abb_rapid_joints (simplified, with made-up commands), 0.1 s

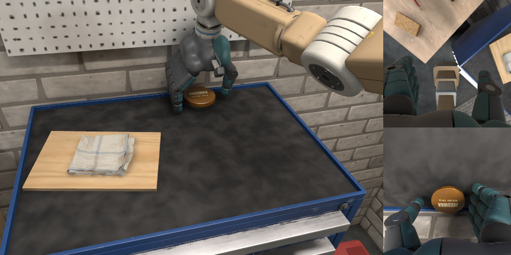R joints 37 50 45 37 -84 -67, 574 -676 1001, 12 -14 -98, 71 70 -1, 121, tips 0 -75 181, 43 72 183, 14 72 183, -14 72 183, -43 72 183. L joints 72 -7 44 9 -110 117, 652 -22 1134, 0 0 -100, 0 -100 0, 156, tips 0 97 180, 43 -93 183, 14 -93 183, -14 -93 183, -43 -93 183. Torso joints 674. Camera 230 3 1456, 38 -70 -61, -87 -50 4
T_ROB_R: MoveAbsJ [37.3,50.1,44.9,36.6,-83.7,-67.0], v10, fine, tool0;
T_ROB_R: g_MoveTo 120.8;
T_ROB_R: Set_thumb [0.0,-74.8,180.5];
T_ROB_R: Set_index [42.7,71.9,183.4];
T_ROB_R: Set_middle [14.2,71.9,183.4];
T_ROB_R: Set_ring [-14.2,71.9,183.4];
T_ROB_R: Set_little [-42.7,71.9,183.4];
T_ROB_L: MoveAbsJ [71.9,-7.1,44.0,9.0,-110.1,116.7], v10, fine, tool0;
T_ROB_L: g_MoveTo 156.4;
T_ROB_L: Set_thumb [0.0,96.6,180.2];
T_ROB_L: Set_index [42.7,-93.4,183.4];
T_ROB_L: Set_middle [14.2,-93.4,183.4];
T_ROB_L: Set_ring [-14.2,-93.4,183.4];
T_ROB_L: Set_little [-42.7,-93.4,183.4];
Set_torso [674.3];

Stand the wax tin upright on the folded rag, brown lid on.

T_ROB_R: MoveAbsJ [37.3,50.0,44.1,36.6,-83.3,-67.5], v40, fine, tool0;
T_ROB_R: g_MoveTo 121.8;
T_ROB_R: Set_thumb [0.0,-75.1,180.4];
T_ROB_R: Set_index [42.7,72.3,183.4];
T_ROB_R: Set_middle [14.2,72.3,183.4];
T_ROB_R: Set_ring [-14.2,72.3,183.4];
T_ROB_R: Set_little [-42.7,72.3,183.4];
T_ROB_L: MoveAbsJ [72.0,-7.1,43.9,9.0,-110.0,116.7], v10, fine, tool0;
